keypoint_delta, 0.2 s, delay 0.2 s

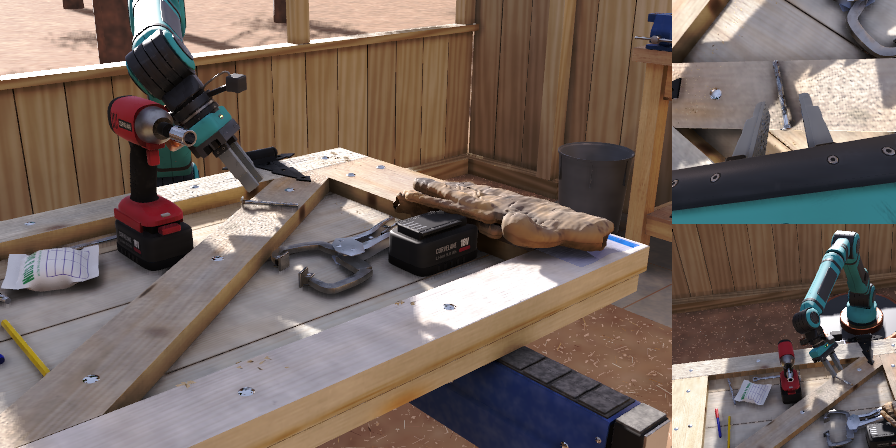R -139 365 1176, 59 80 -9, -7 -5 -100, 33. Camera 1292, -1 35 94, 100 2 0

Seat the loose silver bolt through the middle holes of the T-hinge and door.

R499521501501500497501501506
